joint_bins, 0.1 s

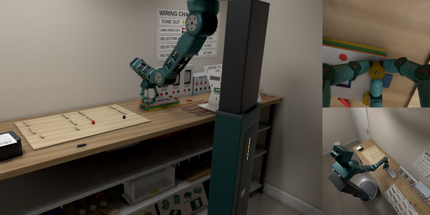R joints 15 35 69 -41 -113 -84, 513 -185 57, 0 0 -100, 56 83 0, 24, tips 0 -20 150, 18 10 151, -17 10 151. Torso joints 743. Base. Camera -476 1026 503, 57 -77 -29, -80 -60 2

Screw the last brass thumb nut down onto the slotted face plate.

127 123 137 126 137 111 49 128 128 128 128 128 128 128 128 128 128 128 128 128
